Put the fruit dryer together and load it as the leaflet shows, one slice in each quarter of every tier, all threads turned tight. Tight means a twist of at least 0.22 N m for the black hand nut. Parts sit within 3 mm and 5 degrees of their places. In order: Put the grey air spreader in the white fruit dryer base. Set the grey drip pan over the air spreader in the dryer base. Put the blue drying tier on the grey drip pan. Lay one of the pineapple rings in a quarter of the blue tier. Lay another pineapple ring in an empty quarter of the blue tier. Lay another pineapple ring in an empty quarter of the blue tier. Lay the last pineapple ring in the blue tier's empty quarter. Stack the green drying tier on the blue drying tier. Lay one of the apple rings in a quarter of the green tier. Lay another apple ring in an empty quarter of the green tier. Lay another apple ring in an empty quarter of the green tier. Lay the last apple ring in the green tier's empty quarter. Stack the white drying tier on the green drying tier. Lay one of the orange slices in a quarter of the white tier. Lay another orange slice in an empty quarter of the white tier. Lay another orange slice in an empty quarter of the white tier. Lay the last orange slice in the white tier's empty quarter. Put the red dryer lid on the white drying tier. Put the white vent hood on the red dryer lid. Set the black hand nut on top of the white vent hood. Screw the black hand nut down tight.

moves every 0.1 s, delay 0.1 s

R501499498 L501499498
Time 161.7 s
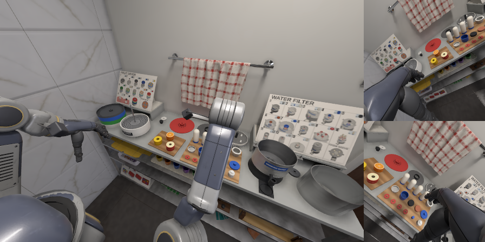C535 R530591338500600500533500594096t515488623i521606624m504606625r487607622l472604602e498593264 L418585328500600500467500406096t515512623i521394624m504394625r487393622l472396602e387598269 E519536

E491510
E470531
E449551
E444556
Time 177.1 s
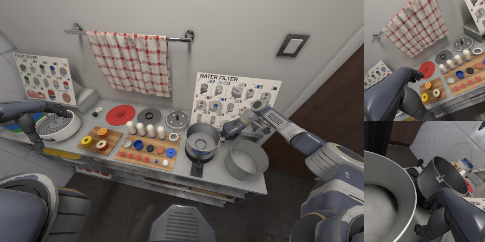C550 R564652343499600498403499475029t515516625i515577625m506543575r490540566l479539559e605585281 L396580309500600500491500400096t515512623i521394624m504394625r487393622l472396602e379593244 E505550

R509457497501504498500e514477494
R508463490501508496500e518481483
R505477486502512495500t500499500
R502491484503515494500
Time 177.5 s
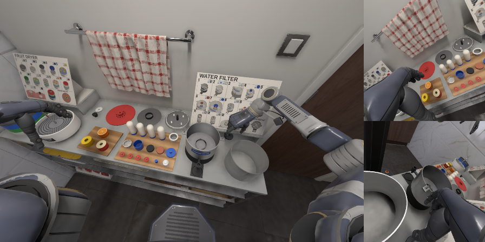C550 R568634342503600499402502481046t515504625i515589625m506543575r490540566l479539559e612576278 L396580309500600500491500400096t515512623i521394624m504394625r487393622l472396602e380593243 E505550

R500497483503516493500
R499498482503516492500
R499498482504515492500e512489478
R500497482504515493500
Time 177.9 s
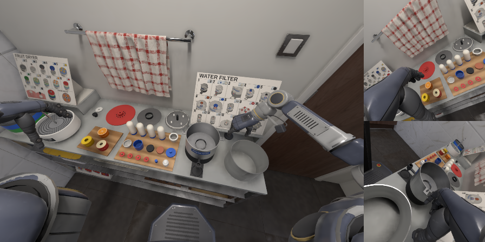C550 R568631335514599502401514505047t515504625i515589625m506543575r490540566l479539559e618574266 L396580309500600500491500400096t515512623i521394624m504394625r487393622l472396602e379592244 E505550

R500497483504516493500
R499497483503516493500
R499497483503515493500
R500498483504515493500
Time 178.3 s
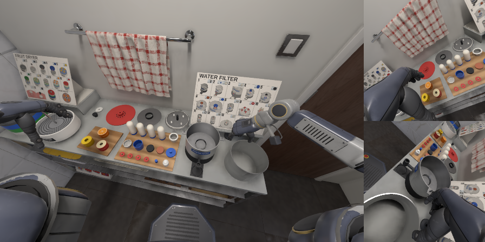C550 R569630327527596503409525532047t515504625i515589625m506543575r490540566l479539559e623568256 L396580309500600500491500400096t515512623i521394624m504394625r487393622l472396602e379593244 E505550

R499498482504516493500e504484490
R499498482503516493500
R497500482503515493500
R492503483503513494500
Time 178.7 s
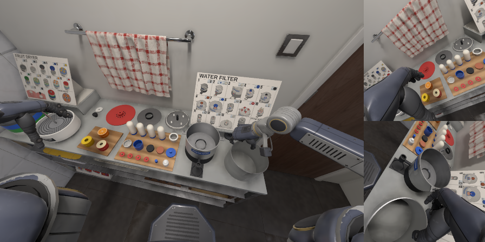C550 R569629320537593501420531551047t515504625i515589625m506543575r490540566l479539559e624563253 L396580309500600500491500400096t515512623i521394624m504394625r487393622l472396602e379593244 E505550

R485509484501508497500
R482516486500503499500
R487521491
R495523496e497513505
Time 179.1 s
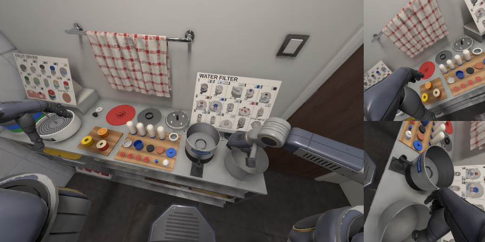C550 R563633314542591498429534562047t515504625i515589625m506543575r490540566l479539559e624565256 L396580309500600500491500400096t515512623i521394624m504394625r487393622l472396602e379593244 E505550

R502521498e499509500
R506517498
R509509498
R510503497
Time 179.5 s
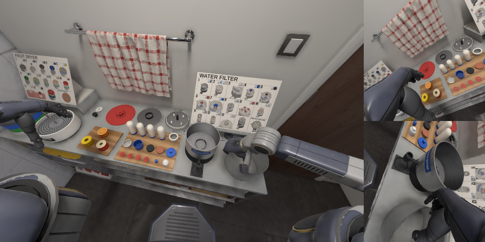C550 R563642313542591498429535562047t515504625i515589625m506543575r490540566l479539559e623569256 L396579309500600500491500400096t515512623i521394624m504394625r487393622l472396602e379592244 E505550

R510500497
R511500497
Ri499496501
Ri499493501
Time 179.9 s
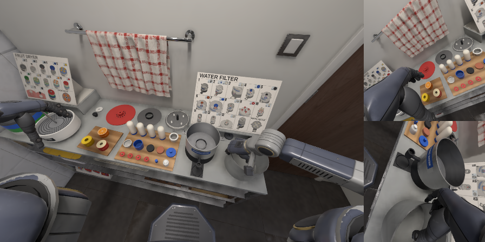C550 R566643312541591498428534561050t515504625i516595625m506543575r490540566l479539559e625568252 L396580309500600500491500400096t515512623i521394624m504394625r487393622l472396602e380592244 E505550

R506501500i498491501
Ri498489501
R505501500i498488501
R499501501i498487501
R493499502i498487501
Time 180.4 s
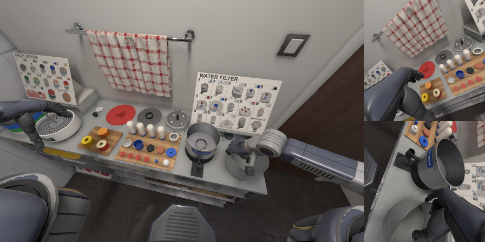C550 R566643312541591498428533561050t515504625i516595625m506543575r490540566l479539559e625568252 L396580309500600500491500400096t515512623i521394624m504394625r487393622l472396602e380592244 E505550

R492492502i499488501
R493484501i499492500
R498475500500499500500
R505468500499497500500i500499500
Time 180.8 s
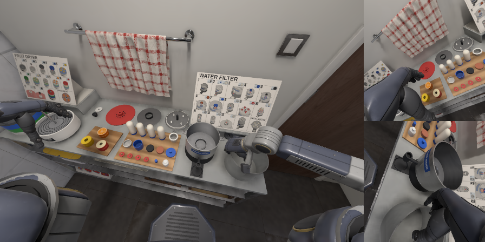C550 R563640313542591498429534562044t515504625i514583626m506543575r490540566l479539559e623568256 L396579309500600500491500400096t515512623i521394624m504394625r487393622l472396602e379592244 E505550

R517467504497494501500i501505500
R525468507495491501500i501507500
R529470508494490501500i501507500
R527473508494490502500e501484492
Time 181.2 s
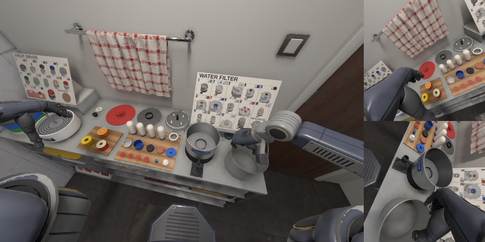C550 R569625315541591498424536554045t515504625i515585626m506543575r490540566l479539559e625559252 L396579309500600500491500400096t515512623i521394624m504394625r487393622l472396602e379592244 E505550

R520479506496492502500
R513486503497495501500
R507493501498497500500
hold
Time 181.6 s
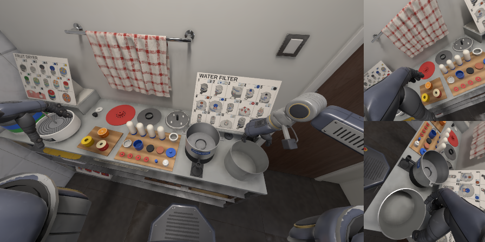C550 R578616318539592496417537541047t515504625i515589626m506543575r490540566l479539559e625554249 L396580309500600500491500400096t515512623i521394624m504394625r487393622l472396602e379593244 E505550

hold
hold
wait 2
Rt512507501i501510498m500500506r500500501
Rt536526497i507530491m498509530r500498515l500499507
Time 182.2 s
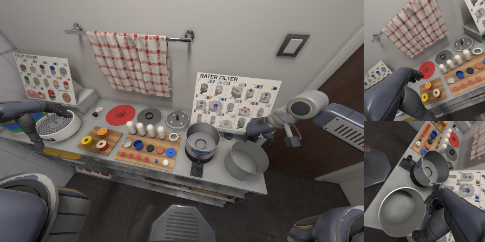C550 R578616318540592496417538540047t515504625i515589626m506543575r490540566l479539559e625554249 L396580309500600500491500400096t515512623i521394624m504394625r487393622l472396602e379593244 E505550

Rt552552483i512545479m497552550r496524547l495508531
Rt539573463i515542474m499603524r490574548l483544544
Rt519559465i511524481m501602490r488603513l471578519
Ri508512486m503562471r491581484l476571494
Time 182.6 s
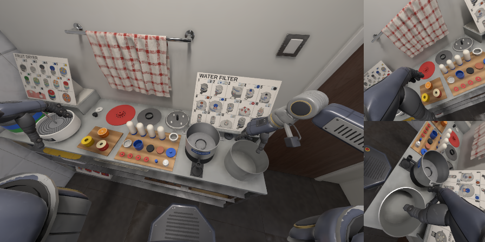C550 R578616318540592496417538540047t569553610i527634607m503595627r486563614l474549592e625554249 L396580309500600500491500400096t515512623i521394624m504394625r487393622l472396602e379593244 E505550

Ri504505493m502517484r496539475l488539481
Rt497504498m501504494r499512487l498513488
Rl500507493
Ri500499501m500494507r500499500l503496505
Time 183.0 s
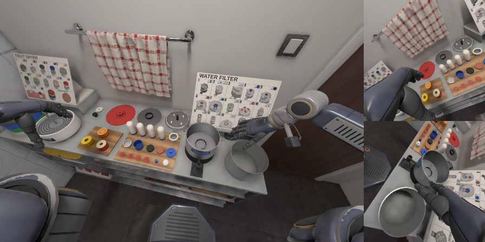C550 R578616318540592496417538540048t570587587i534644596m506655600r477644598l450619587e625554249 L396580309500600500491500400096t515512623i521394624m504394625r487393622l472396602e379593244 E505550

R500499501500497499500i499491509m500484517r501491509l503491510
R499499505500493497500m500484516r501492508l502493507
R498500509500489495500i499494506m500481514r501494505l501495503
R497500510500486494500i499495503m500493505r501495503l501495503
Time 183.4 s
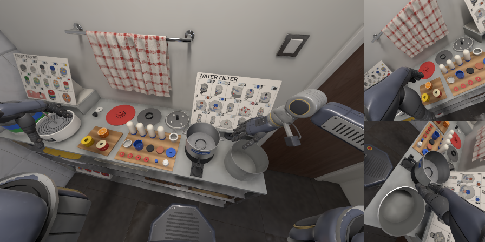C550 R578616319542591498415539536036t569588587i533635606m506643613r479635608l454612595e625554251 L396580309500600500491500400096t515512623i521394624m504394625r487393622l472396602e379593244 E505550

R497499511500485493500i499495503m500492505r501495503l501495503
R497499512500484493500i499494503r501494503l501495502e493492521
R497499512500484493500i499494502r500495502l499504496
R497500511500484493500r499506495l499504496
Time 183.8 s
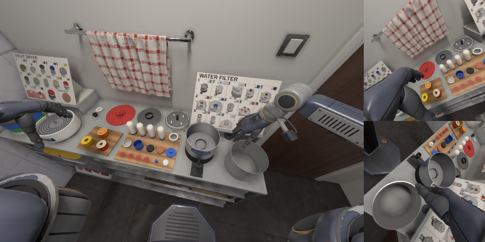C550 R577616325550586508414548516025t569588587i531625614m506631620r480625616l456603602e622552260 L396580309500600500491500400096t515512623i521394624m504394625r487393622l472396602e379592244 E505550

R498500511500484493500i500502497r499503496l499504496
R498499512499484493500i500500499r500498500l499505496
R498499512499484493500
R498500512500484494500i500498501
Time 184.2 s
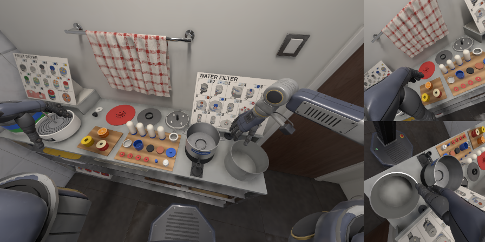C550 R576615331555581521418557495024t569588587i531624613m506630621r479626614l455605601e619550268 L396580309500600500491500400096t515512623i521394624m504394625r487393622l472396602e379592244 E505550

R499500511500484494500l499504496e492496514
R498500511500484493500l498507494e491492514
R498499512500484493500i500498501m500498501r500499500l498507493
R498499511500484493500t499500500i499497502m500497502r501498501l499506495
